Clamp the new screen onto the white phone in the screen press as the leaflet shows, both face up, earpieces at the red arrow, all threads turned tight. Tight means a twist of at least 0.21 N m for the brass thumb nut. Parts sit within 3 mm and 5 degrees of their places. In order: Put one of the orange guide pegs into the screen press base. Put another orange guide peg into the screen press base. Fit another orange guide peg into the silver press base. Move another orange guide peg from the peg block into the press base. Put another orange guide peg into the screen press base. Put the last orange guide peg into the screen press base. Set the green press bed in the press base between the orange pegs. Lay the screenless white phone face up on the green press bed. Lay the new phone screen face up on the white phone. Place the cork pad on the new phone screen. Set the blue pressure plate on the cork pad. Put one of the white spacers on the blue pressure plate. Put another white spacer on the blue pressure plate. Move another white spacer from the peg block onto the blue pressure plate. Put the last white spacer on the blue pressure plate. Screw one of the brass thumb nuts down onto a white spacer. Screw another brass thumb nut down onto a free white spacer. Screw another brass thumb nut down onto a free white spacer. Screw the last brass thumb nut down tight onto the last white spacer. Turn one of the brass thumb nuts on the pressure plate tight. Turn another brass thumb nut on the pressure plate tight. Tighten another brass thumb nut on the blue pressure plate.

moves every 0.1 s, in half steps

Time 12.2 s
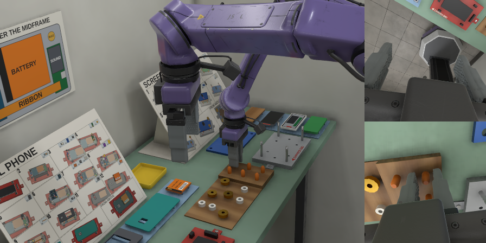C525 R526693576500600500547500588024e570567576 L490604444500600500523500597094e559546395

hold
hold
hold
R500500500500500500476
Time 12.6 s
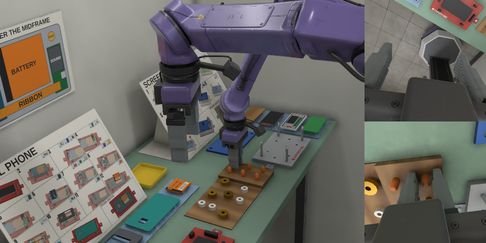C525 R526695576500600500547500588024e569568576 L490604444500600500523500597094e559546395

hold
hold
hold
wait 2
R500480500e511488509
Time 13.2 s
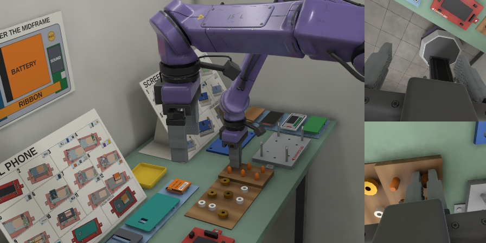C525 R526695576500600500547500588011e569568576 L490604444500600500523500597094e559546395

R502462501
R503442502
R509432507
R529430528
